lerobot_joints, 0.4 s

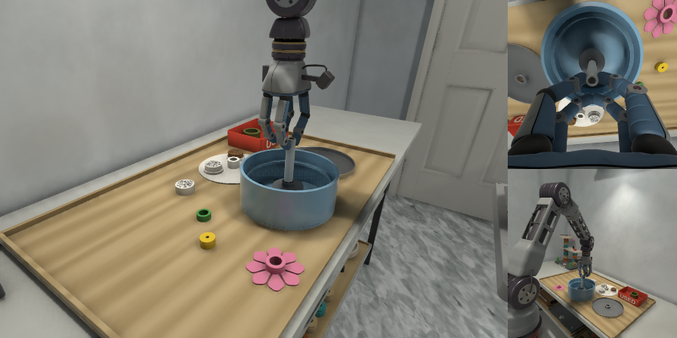R joints -16 23 111 0 46 -68, 777 138 153, 0 0 -100, 11 99 0, 11, tips 18 -14 146, 18 14 147, -18 6 144, -18 -6 144. Torso joints 361. Base. Camera 509 640 362, 50 -75 -44, -83 -56 1
{"j1.pos": -16.1, "j2.pos": 22.6, "j3.pos": 111.5, "j4.pos": 0.2, "j5.pos": 46.0, "j6.pos": -67.9, "grip.pos": 9, "thumb_x.pos": 18.3, "thumb_y.pos": -13.6, "thumb_z.pos": 146.3, "index_x.pos": 18.4, "index_y.pos": 13.8, "index_z.pos": 146.7, "middle_x.pos": -18.4, "middle_y.pos": 5.6, "middle_z.pos": 143.6, "ring_x.pos": -18.4, "ring_y.pos": -5.8, "ring_z.pos": 143.7, "t1.pos": 361.3, "forward.pos": 0.0, "left.pos": 0.0, "turn_left.pos": 0.0}

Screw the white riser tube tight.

{"j1.pos": -14.9, "j2.pos": 21.4, "j3.pos": 113.5, "j4.pos": 0.2, "j5.pos": 45.5, "j6.pos": -15.6, "grip.pos": 0, "thumb_x.pos": 18.4, "thumb_y.pos": -2.0, "thumb_z.pos": 141.5, "index_x.pos": 18.4, "index_y.pos": -6.2, "index_z.pos": 137.7, "middle_x.pos": -18.4, "middle_y.pos": -4.3, "middle_z.pos": 138.6, "ring_x.pos": -18.4, "ring_y.pos": 4.1, "ring_z.pos": 138.6, "t1.pos": 361.3, "forward.pos": 0.0, "left.pos": 0.0, "turn_left.pos": 0.0}
